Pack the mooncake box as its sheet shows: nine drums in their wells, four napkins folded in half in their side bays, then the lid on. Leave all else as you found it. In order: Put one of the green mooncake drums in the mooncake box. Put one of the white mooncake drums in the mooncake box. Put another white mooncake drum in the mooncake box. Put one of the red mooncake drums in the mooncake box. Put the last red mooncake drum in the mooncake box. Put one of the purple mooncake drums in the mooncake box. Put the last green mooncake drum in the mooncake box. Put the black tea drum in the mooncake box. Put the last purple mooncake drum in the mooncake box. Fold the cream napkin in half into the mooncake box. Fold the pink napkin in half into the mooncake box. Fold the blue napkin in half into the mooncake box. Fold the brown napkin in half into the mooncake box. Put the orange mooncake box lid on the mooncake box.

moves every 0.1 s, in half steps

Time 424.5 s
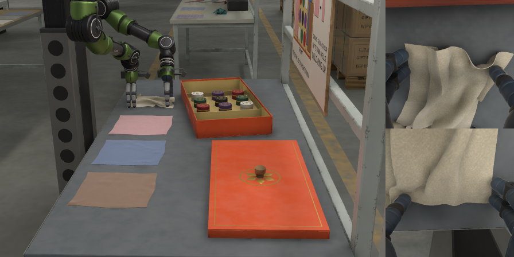C520 R433665802500600500499500400100t500441645i512558646m488558646e404570714 L472665802500600501499501400101t500560645i512442647m488441646e403569850

Rt500501500
L499504502t500499501
Ri500499500
Lt500498501
hold
R500506497
R500500497 L499498502
R500492497t500501501 L499490502
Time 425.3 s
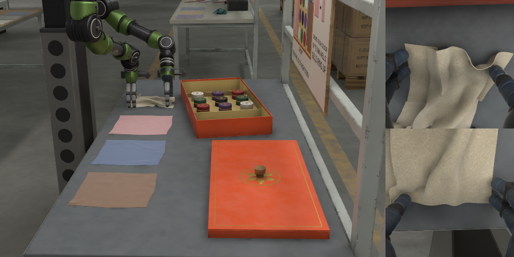C520 R433665802500600499499499400100t500441645i512558646m488558646e404571714 L472665802500600500499500400101t500560645i512442647m488441646e402569850

R500478497 L499476502
R500460500 L500460500
R498444499 L498444499t500501500
R497436500t500499499 L498434499
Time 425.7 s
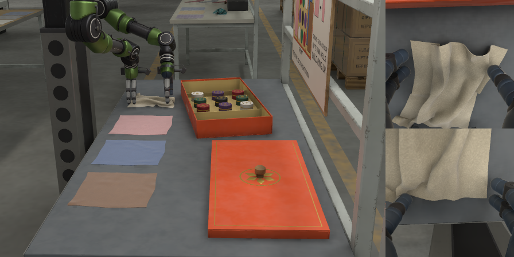C520 R434660802500600499499499400099t500442646i512558646m488558646e403570712 L472660802500600501499501400100t500558646i512442647m488441646e400568851

R498436499 L498434499
R499440502 L498440499
R500454500 L500454500
R500468500 L500468500
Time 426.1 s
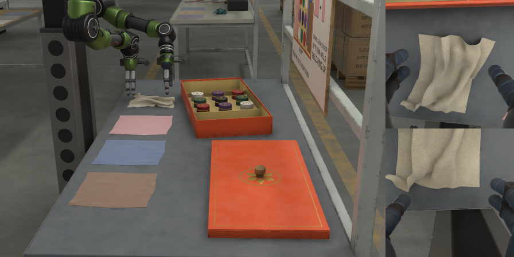C520 R433650802500600499499499400100t500441645i512558646m488558646e402569709 L472650802500600501499501400101t500559646i512442647m488441646e397567853

R500482500 L500482500
hold
hold
hold
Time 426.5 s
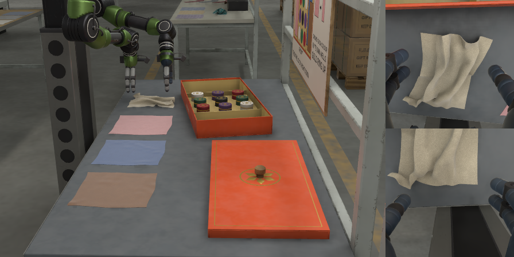C520 R433648802500600499499499400100t500441645i512558646m488558646e402569708 L472647802500600501499501400101t500559646i512442647m488441646e397567853

hold
R498500499t500510500i500491500m500491500 Lt500499500i500501500m500503501
R498500496t500513500i500487500m500487500 L498502499498498499500t500492501i500507501m500508501
R500502490t500513500i500488500m500488500 L500504497t500499500i500501500m500503501
R500504487t500513500i500488500m500488500 L500506497498496499500t500491501i500507501m500508501
